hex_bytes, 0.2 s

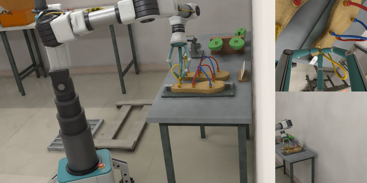R 97 642 1491, -11 86 -51, -16 -52 -84, 10, tips 0 -16 200, 8 2 197, -9 2 197. Base. Camera 1511, -7 42 91, 99 16 0

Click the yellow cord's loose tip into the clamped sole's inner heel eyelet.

7FE7F88247F7800801FFF800800800800800800800800800800800800
